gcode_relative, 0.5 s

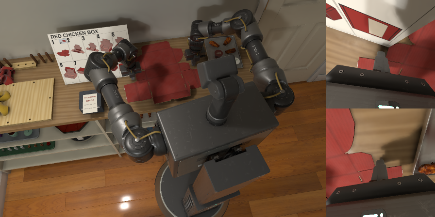R 594 -192 23, -1 0 -100, -9 -100 0, 0. L 625 182 23, 9 -1 -100, -8 -100 0, 0. Base. Camera -205 249 1226, 43 -13 -90, -33 -94 -3

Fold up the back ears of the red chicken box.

T1 G91 G1 X0.4 Y0.8 Z-4.3 A0.0 B0.0 C0.0 S0.2
T2 G91 G1 X0.4 Y-1.0 Z-4.5
